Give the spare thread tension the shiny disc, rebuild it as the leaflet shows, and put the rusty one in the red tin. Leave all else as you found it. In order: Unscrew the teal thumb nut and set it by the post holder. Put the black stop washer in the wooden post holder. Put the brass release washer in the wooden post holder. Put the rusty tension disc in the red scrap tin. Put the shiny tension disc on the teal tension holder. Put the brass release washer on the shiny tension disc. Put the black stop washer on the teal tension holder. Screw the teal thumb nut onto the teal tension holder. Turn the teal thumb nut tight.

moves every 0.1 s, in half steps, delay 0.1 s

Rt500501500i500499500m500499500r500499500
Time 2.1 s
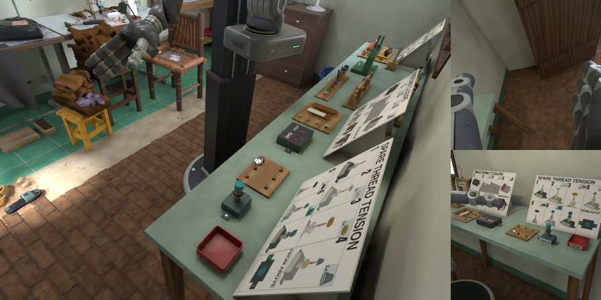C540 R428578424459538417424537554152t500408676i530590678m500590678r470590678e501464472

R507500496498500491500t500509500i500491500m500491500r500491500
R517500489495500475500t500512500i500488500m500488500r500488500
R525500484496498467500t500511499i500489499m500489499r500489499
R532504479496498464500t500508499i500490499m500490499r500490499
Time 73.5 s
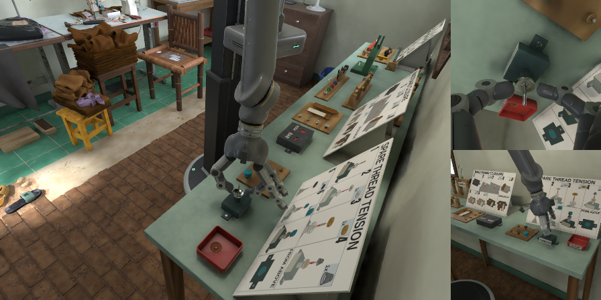C540 R520635365495596473598500479030t500472658i530624658m500525660r470621661e523486437

hold
Ri500502498r500503497
hold
R500498500i500503497m500499500r500501499
R502492506t500502499i500501499m500496498r500499501
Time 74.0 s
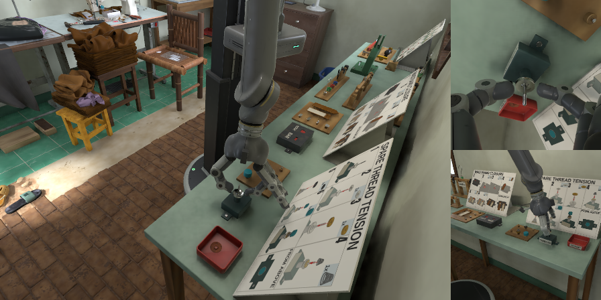C540 R520635365495596473598500479030t500472658i530622659m500525660r470624657e523486437

R506484513503500500500t500503500i500502498m500498500r500501500
R513488528504500499500t500502499m500497499r500499501
R521496543507498499500t500501500m500500501r500500499
R527500556512498498500i500505496
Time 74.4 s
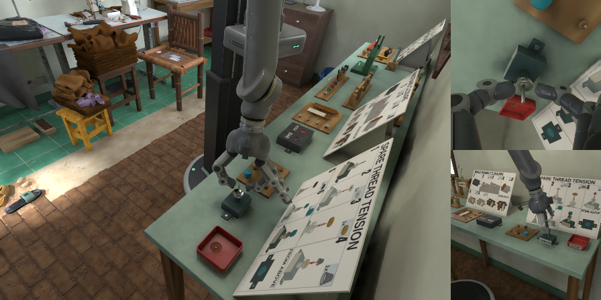C540 R522633368495597474598500479026t500474658i530621660m500523660r470625657e523483439

R530504566516498497500r500504496
R534508574520498496500i500503497r500503497
R537510578522496495500r500503497
R535512572520496496500r500503497
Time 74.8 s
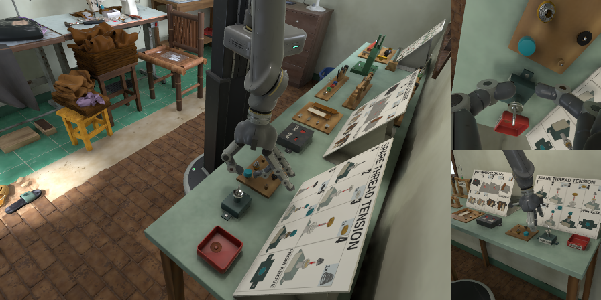C540 R528634382497599485598500481026t500474658i530625657m500523660r470621660e524480441

R530512564516498497500r500503497
R525512552512498498500r500503497
R519512541510500499500
R513512528507500499500r500506494
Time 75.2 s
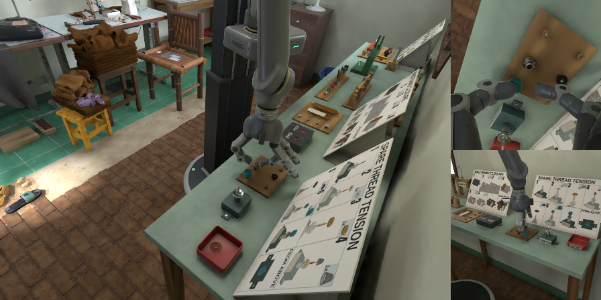C540 R535637397499600497599500483026t500474658i530625657m500523660r470618663e525479442

R508510519
R503506510
hold
hold
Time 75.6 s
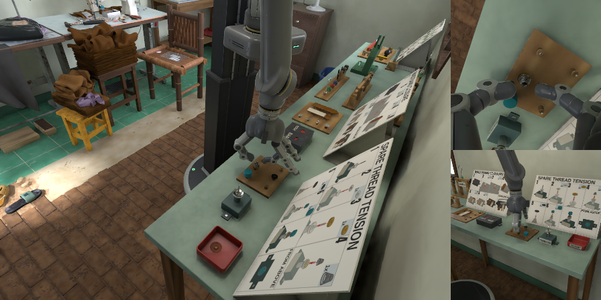C540 R538639402500600500599500483026t500474658i530625657m500523660r470619662e526480441

hold
R500512500
R502524499
R502526499
R500520500
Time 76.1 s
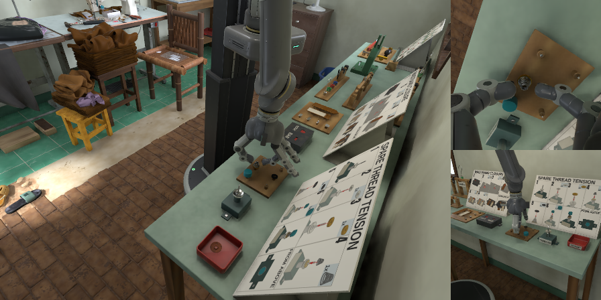C540 R538642401500600500599500483026t500474658i530625657m500523660r470619662e526482440

R500512503
hold
hold
Rt500504500m500495500
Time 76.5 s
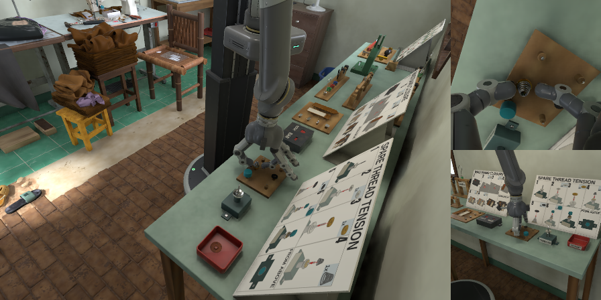C540 R538644402500600500599500483026t500474658i530625657m500523660r470619662e527484438

Rt500505500
Rm500494500
Rt500504500m500494500
Rt500499500m500495500
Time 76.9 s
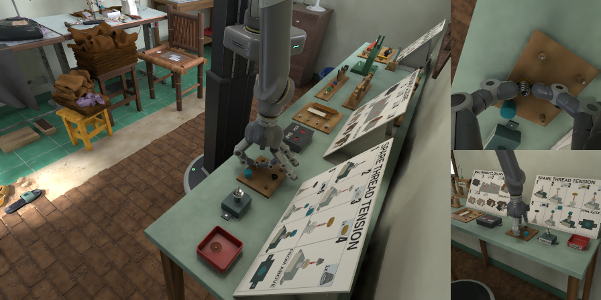C540 R538644402500600500599500483017t500477658i530625657m500518660r470619662e527484438

Rt500500499m500498499
Rt500502498i500495504m500496497r500503497
Ri500493506r500500499
R500498500t500504499i500493506m500496498r500498501
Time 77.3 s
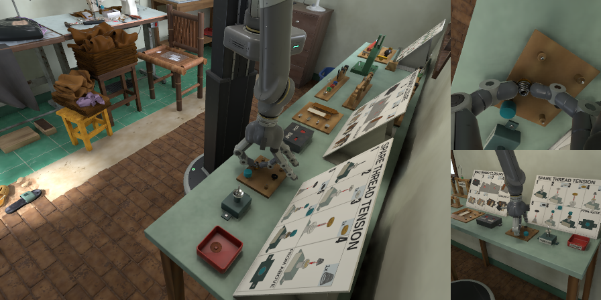C540 R538644402500600500599500483016t500477658i530622659m500516660r470618663e527484438

R500494500i500492506r500499501
R500488500i500492506r500501500
R500484500i500492506
R499482498t500503498i500492505
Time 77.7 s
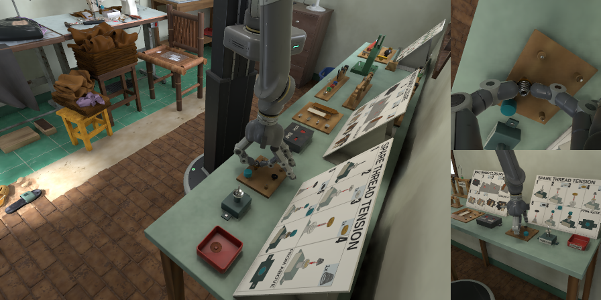C540 R538643402500600500599500483016t500477658i530613666m500517660r470614666e526483439

R495480488m500495498r500497502
R491476477502498499500
R485474463i500498501r500496503
R478472453500498500500
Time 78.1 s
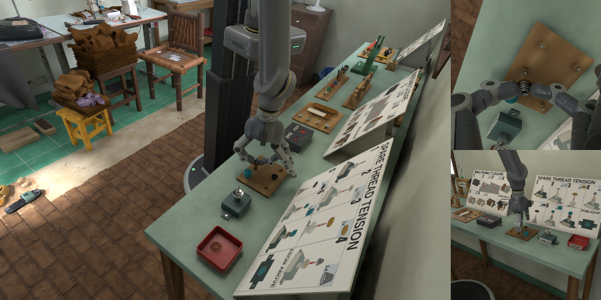C540 R536638398500600500599500484016t500477658i530606670m500517661r470612667e524481441

R474468441500496500500
R469464432500494500500
R466466426500494500500
R466468426500496500500
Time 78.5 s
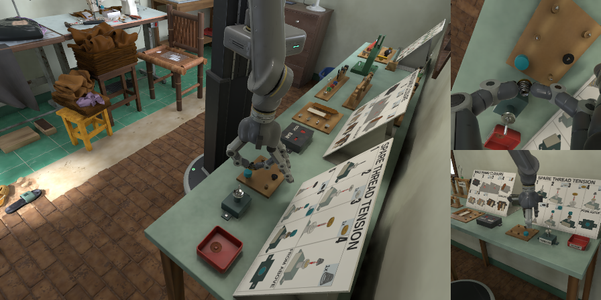C540 R530630384500600500599500488016t500477658i530605671m500517661r470610669e518481442

R469474432500496500500
R472480440
R477486448500498500500
R482494457
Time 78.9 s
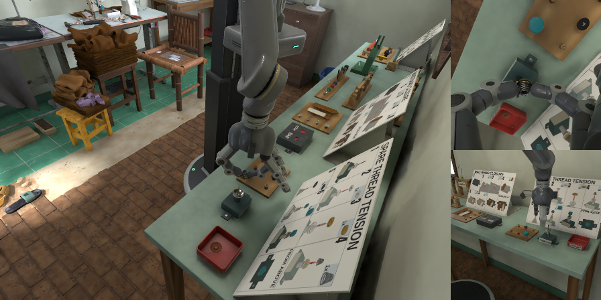C540 R523625370500600501600500490016t500477658i530605671m500517661r470610669e514486440

R487502472498498501500
R493508485
R498506494
hold
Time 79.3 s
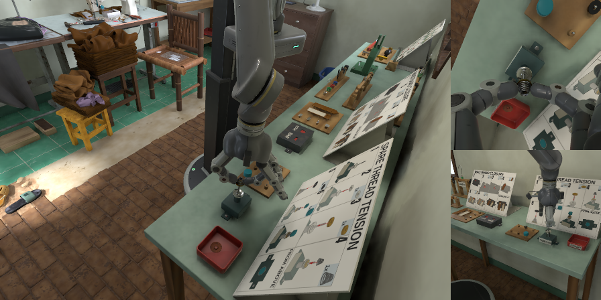C540 R521626365500600500600500492016t500477658i530605671m500517661r470610669e513490437

hold
hold
R500502500
R500504500
R500506500
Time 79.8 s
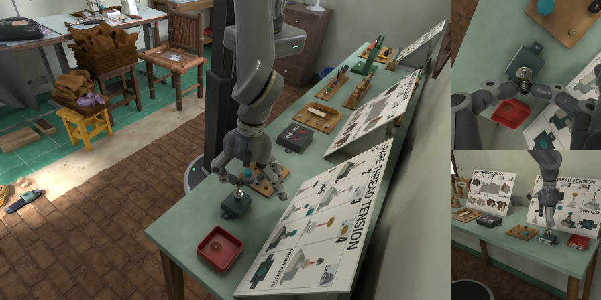C540 R520626364500600500600500492016t500477658i530605671m500517661r470610669e513490437

R500506500
R500508500
R500508500
R500512500
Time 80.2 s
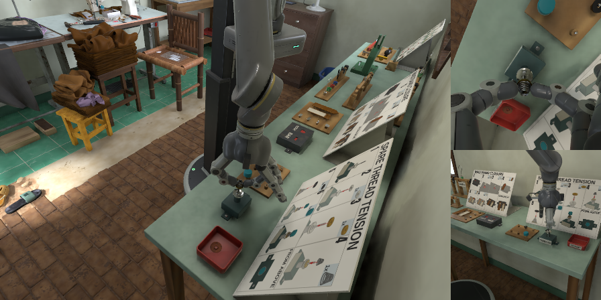C540 R520628364500600500600500492016t500477658i530605671m500517661r470610669e513491436

R500516500
R501520502
R501522502
R500520500
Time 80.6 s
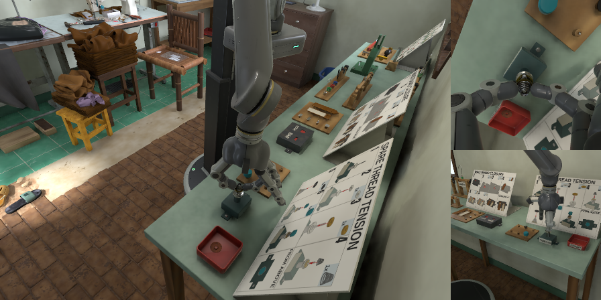C540 R520632365500600500600500491016t500477658i530605671m500517661r470610669e513493435

R500516500t500502499m500496498
Rt500501500m500499500
R498502501t500499500m500501500
Rt500498500m500502500
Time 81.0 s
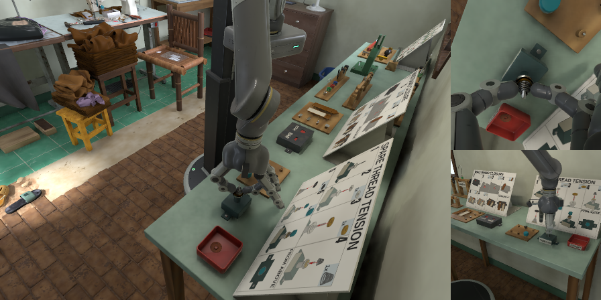C540 R520634364500600500600500492016t500477658i530605671m500517661r470610669e513495434

R500500500t500496500m500504500
Rt500496500i500507496m500507500r500505496
Rt500498500i500513492r500510493
Ri500514490r500511491
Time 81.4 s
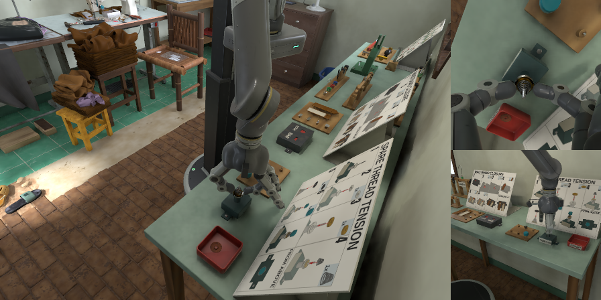C540 R520634364500600500600500492024t500474658i530609669m500522661r470612667e513495434

Ri500511491m500501499r500509492
Ri500505496r500506495
Rt500501500r500504497
hold
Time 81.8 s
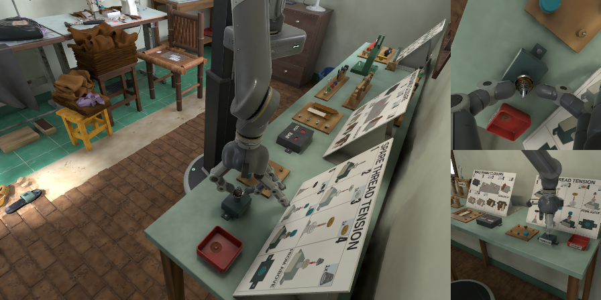C540 R520634364500600500600500492027t500474658i530619662m500524660r470624658e513495434

Ri500505496
Ri500504496
hold
R500498500
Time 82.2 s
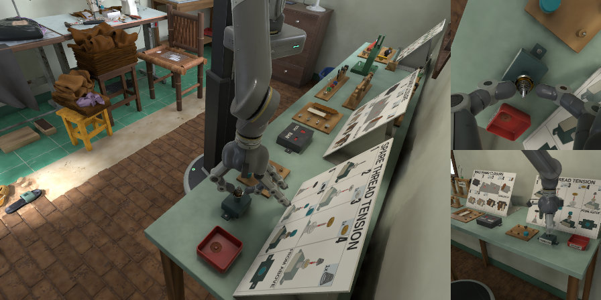C540 R520634364500600500600500492026t500474658i530623658m500524660r470624657e513495434

R500486500t500502499i500499501m500497499r500499501
R501472502497496500500t500500499i500501500m500500501r500500499
R508458509494492500500t500502499i500499501m500497499r500499500
R518452519494486500500t500500501i500500499m500500501r500502498
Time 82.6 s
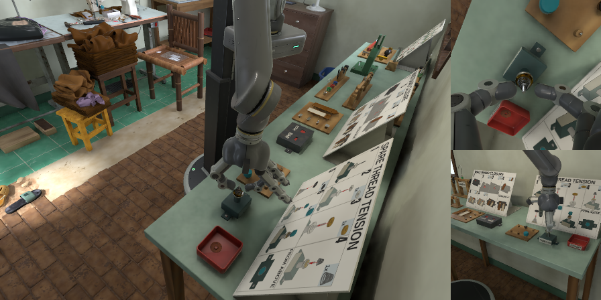C540 R521630365500600499600500494024t500475658i530625657m500523660r470622659e513493435

R536462533492480499500t500500501r500503497
R552480545489474499500i500504496r500503497
R558502553486470499500i500505496r500505496
R558518553486470499500
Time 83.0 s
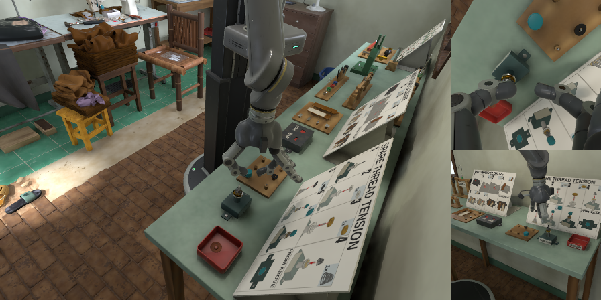C540 R530624372501600491599500511024t500475658i530621661m500522660r470620661e515482442

R553530550486470496500r500505496
R553536547486470496500i500501499r500503497
R551538548488470495500
R549540545488474495500
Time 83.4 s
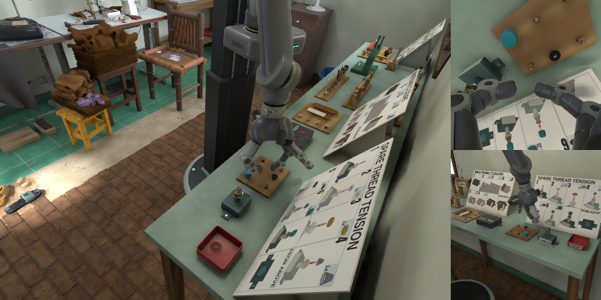C540 R542631383506598481594500534024t500475658i530625657m500522660r470624658e520478444

R539540537490480495500
R532534528495486497500
R520526520496490498500
R512518514
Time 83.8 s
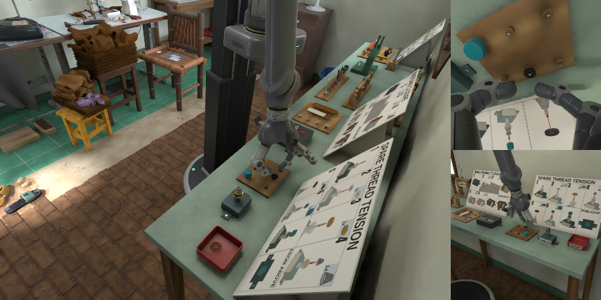C540 R550639390512596476588500547024t500475658i530625657m500522660r470625657e528480441

R505510506500498500500
hold
hold
hold
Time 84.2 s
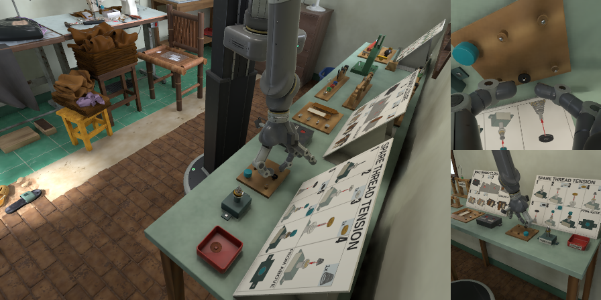C540 R551641392513596476588500548024t500475658i530625657m500522660r470625657e532481439

R500510500
R500518500
R500520500
R500514500
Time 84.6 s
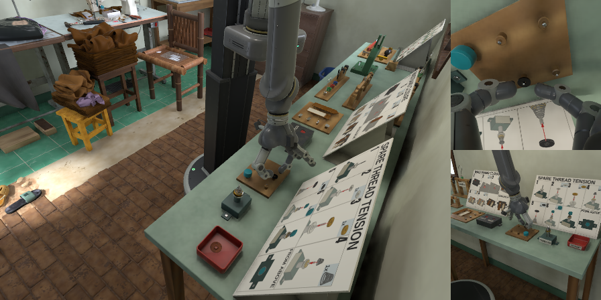C540 R551643392513596476588500548024t500475658i530625657m500522660r470625657e533482438

R500508500
R500502500
hold
Rt500505500m500495500
hold
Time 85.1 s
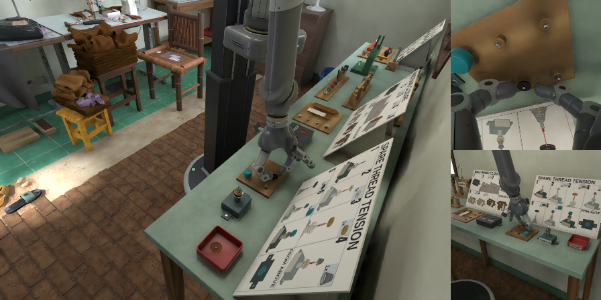C540 R551645392513596476588500548024t500475658i530625657m500522660r470625657e534484437

Rt500505500m500494500
Rt500504500m500494500
Rt500499499m500494499
Rt500499499m500499499
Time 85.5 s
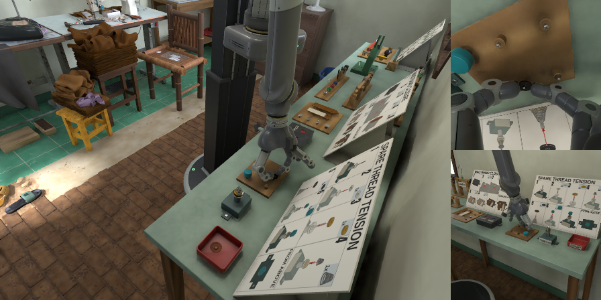C540 R551645392513596476588500548013t500480659i530625657m500516661r470625657e534484437

Rt500501498i500498502m500497498r500498502
Rt500503498i500494505m500497498r500493506
R500498500i500493506r500493506
R500494500t500503499i500493506r500492506
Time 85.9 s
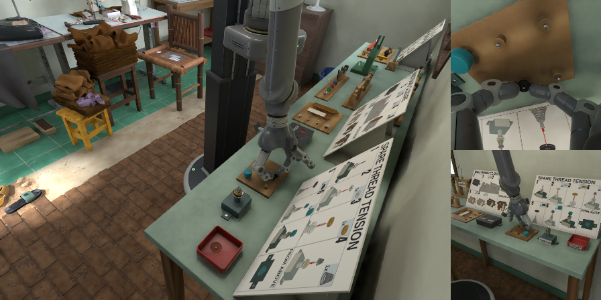C540 R551645392513596476588500548012t500479658i530623659m500514660r470623659e534484437

R500490500i500493506r500492506
R500484500i500495504m500496498r500492506
R499482498i500498502r500492505
R491480492
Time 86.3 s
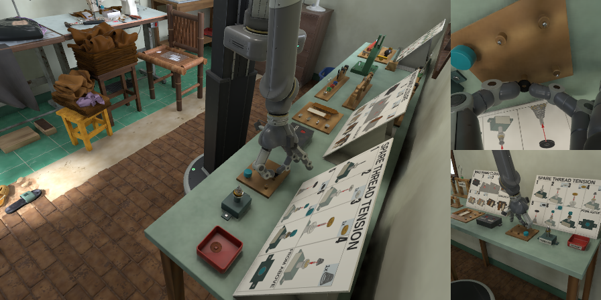C540 R551643392513596476588500548012t500480658i530614666m500515660r470613666e533482438

R481476484r500496502
R470472473r500497502
R460472465499502498500
R450468456
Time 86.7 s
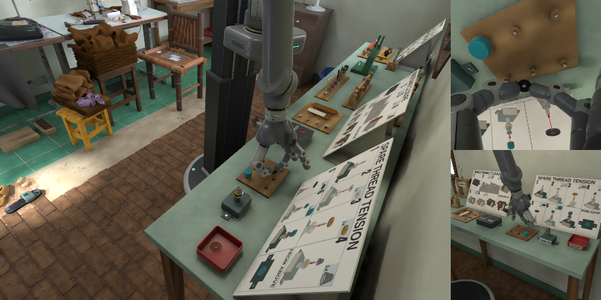C540 R547637388513596476588500548012t500480658i530612667m500514660r470607670e524480441

R443466451502502499500
R439464447502504499500
R439468447
R445474450500502500500
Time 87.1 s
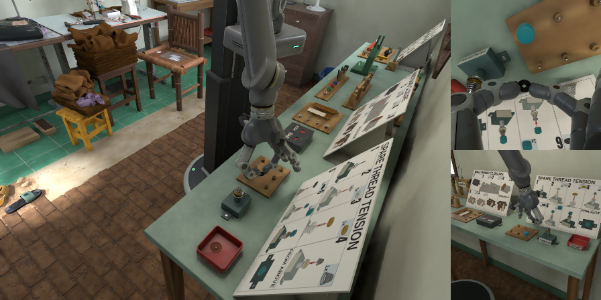C540 R535630378513596476589500546011t500480658i530612668m500514660r470605671e506482447

R450480456
R458486462
R466494469
R478502480497502500500
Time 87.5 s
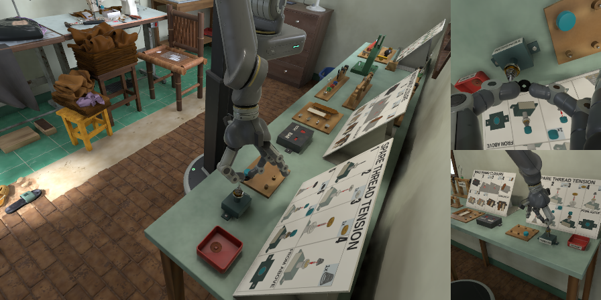C540 R524625368513596476589500546011t500480658i530612668m500514660r470605671e495486449

R488508489
R496506495
hold
hold
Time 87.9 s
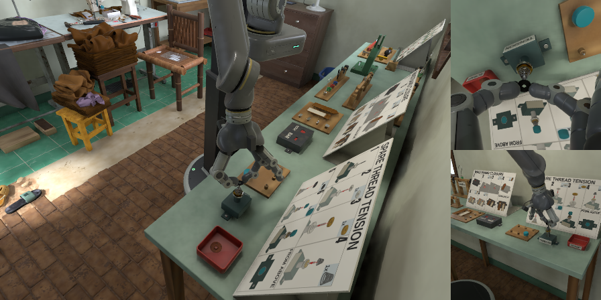C540 R520626365513596475589500545011t500480658i530612668m500514660r470605671e493489449

hold
R500496500
R500492500504500502500
R500494500514500507500
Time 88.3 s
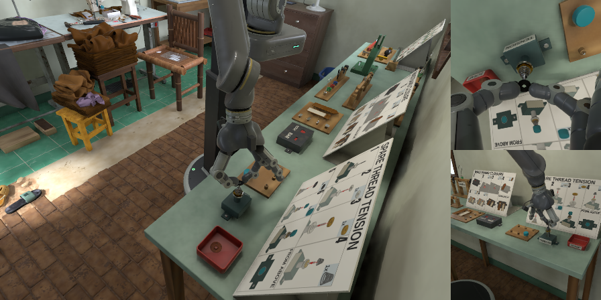C540 R520625365512596475589500545011t500480658i530612668m500514660r470605671e494488449

R500496497523500512500
R502498496527500514500
R503500497527500514500
R504504499522500513500
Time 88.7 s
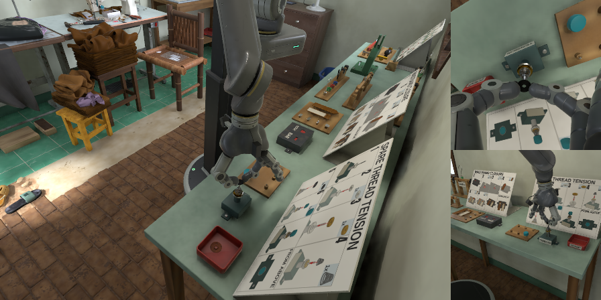C540 R520625365505600492589500545011t500480658i530612668m500514660r470605671e499490444

R502508499515500508500
hold
R500502500503500503500
hold
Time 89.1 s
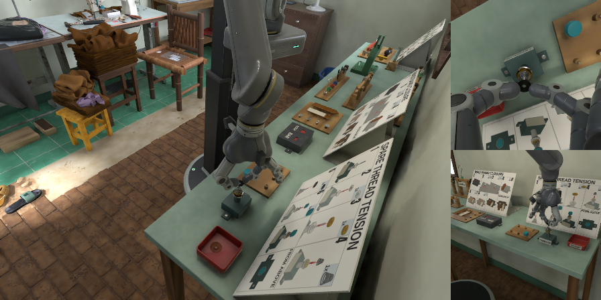C540 R520626365500600501589500545011t500480658i530612668m500514660r470605671e504494439

hold
R500502500
R500504500
R500510500
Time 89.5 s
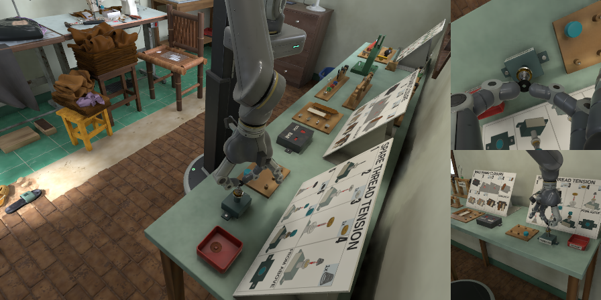C540 R520626365499600501589500545011t500480658i530612668m500514660r470605671e505494438

R500514500
R500514500
R500512500t500502500i500501499m500497499
R500508500t500501500i500501500m500499500
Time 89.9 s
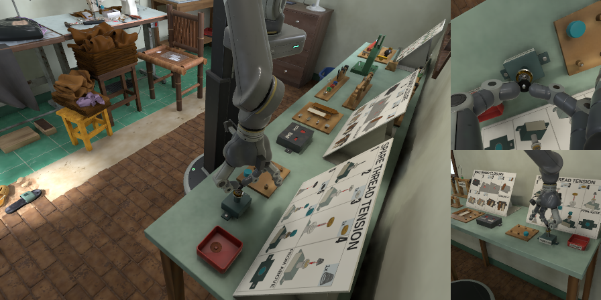C540 R521629365499600502589500545011t500480658i530612668m500514660r470605671e505495437

Rt500499500i500501500m500501500
Rt500497500m500502500
Rt500496500m500504500
Rt500495500m500505500
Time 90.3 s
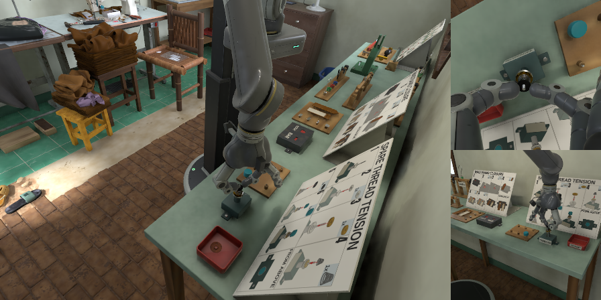C540 R520630365499600501589500545014t500478658i530612667m500515660r470605671e505496437

Rt500497500i500506495m500506500r500509494
Rr500514490
Ri500505496m500503500r500515490
Ri500505496r500511492
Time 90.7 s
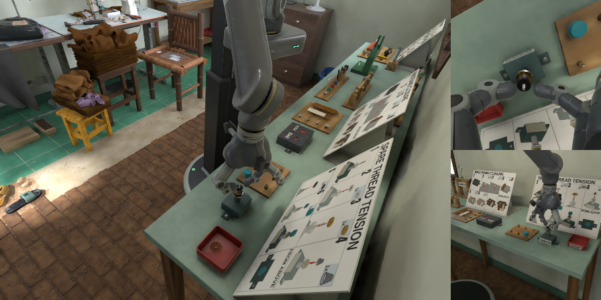C540 R520630365499600501589500545023t500475658i530613667m500521660r470615665e504496437

Ri500512490r500507495
Rr500503497
Ri500508493
Rt500501500i500503497r500503497
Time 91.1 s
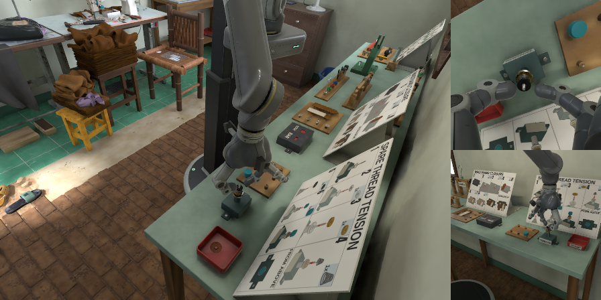C540 R520630365499600501589500545024t500475658i530623659m500522660r470622659e504496437

hold
R501498502
R501484504
R502468509
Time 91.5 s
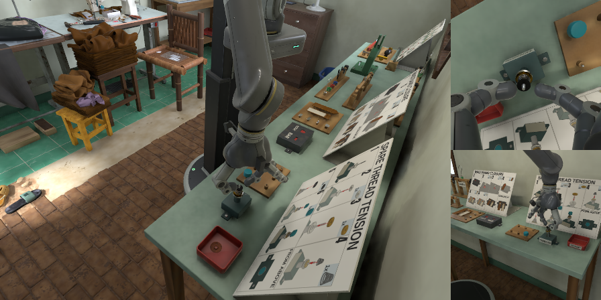C540 R521629365499600501589500545024t500475658i530624657m500522660r470622659e505496437

R507456520
R512454532
R511466535
R509482529502500499500
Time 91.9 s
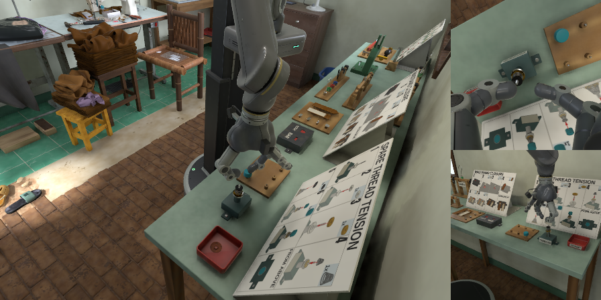C540 R522620370499600501589501545024t500475658i530624657m500522660r470623659e505488442

R506494516
R501498504
hold
hold
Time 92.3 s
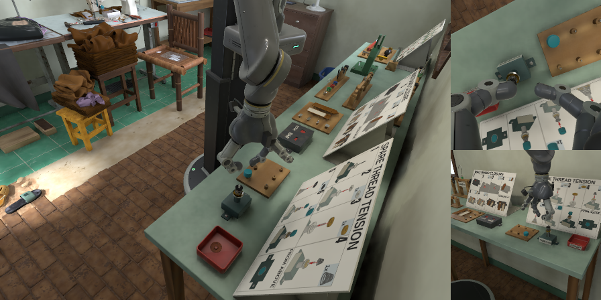C540 R523619373499600501589500545024t500475658i530624657m500522660r470623659e505485445

Rt500499500
Rt500492508i500496504m500508507r500499501
Rt500474518i500485511m500529518r500491507
Rt500450520i500475517m500546519r500480514
Rt500445511i500476515m500552510r500473516
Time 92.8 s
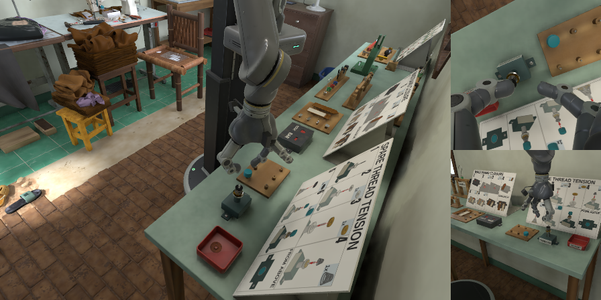C540 R523619373499600502589500545042t500467666i530620661m500532669r470620661e505485444

Rt500456501i500480511m500536502r500477512
hold
Rt500488497m500511498
Ri500497501
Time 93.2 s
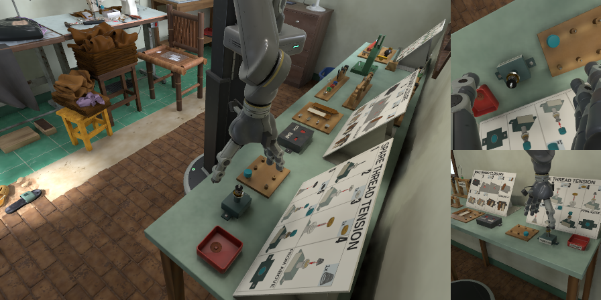C540 R523619373499600502589500545149t500412677i530593677m500584680r470592677e505485444

Rt500502499i500494500m500498499r500495500
R500496500t500511500i500487500m500489500r500488500
R501492502t500511500r500488500
R503490503t500510499i500490499m500490499r500489499
